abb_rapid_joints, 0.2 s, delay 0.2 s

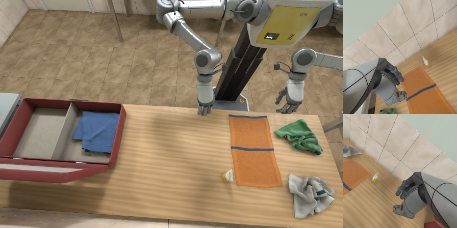R joints 29 93 -32 130 62 -56 52, 562 -415 401, 0 1 -100, 100 8 0, 25, tips 15 30 135, 25 72 136, 7 72 136, -11 72 132. L joints 90 32 -82 127 56 -99 119, 532 -55 402, 0 0 -100, -100 -8 0, 26, tips 15 -30 134, 25 -72 135, 6 -72 135, -11 -72 131. Torso joints 876. Base. Camera 969 -557 1117, -45 -2 -89, -6 100 1
T_ROB_R: MoveAbsJ [28.5,93.5,-32.3,129.6,62.2,-56.5,51.8], vmax, fine, tool0;
T_ROB_R: g_MoveTo 25.2;
T_ROB_R: Set_thumb [15.2,30.2,134.6];
T_ROB_R: Set_index [25.2,71.7,135.6];
T_ROB_R: Set_middle [6.7,71.6,135.6];
T_ROB_R: Set_ring [-11.1,71.9,131.6];
T_ROB_L: MoveAbsJ [90.3,31.5,-82.1,127.4,55.7,-98.7,118.6], vmax, fine, tool0;
T_ROB_L: g_MoveTo 25.6;
T_ROB_L: Set_thumb [15.2,-29.9,134.1];
T_ROB_L: Set_index [24.6,-71.8,135.4];
T_ROB_L: Set_middle [6.5,-71.6,135.4];
T_ROB_L: Set_ring [-11.2,-72.3,131.3];
Set_torso [875.5];
Set_base [0.0,0.0,0.0];

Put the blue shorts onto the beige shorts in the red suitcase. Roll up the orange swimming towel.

T_ROB_R: MoveAbsJ [28.1,90.3,-33.5,133.3,56.3,-59.9,57.4], vmax, fine, tool0;
T_ROB_R: g_MoveTo 42.9;
T_ROB_R: Set_thumb [14.0,20.6,134.6];
T_ROB_R: Set_index [25.3,80.9,135.6];
T_ROB_R: Set_middle [6.7,81.0,135.6];
T_ROB_R: Set_ring [-11.1,81.7,131.6];
T_ROB_L: MoveAbsJ [87.8,33.4,-84.0,130.5,52.5,-98.4,119.3], vmax, fine, tool0;
T_ROB_L: g_MoveTo 44.2;
T_ROB_L: Set_thumb [13.1,-20.4,134.1];
T_ROB_L: Set_index [24.6,-81.4,135.4];
T_ROB_L: Set_middle [6.5,-81.2,135.4];
T_ROB_L: Set_ring [-11.2,-81.9,131.3];
Set_base [0.0,-0.1,0.0];
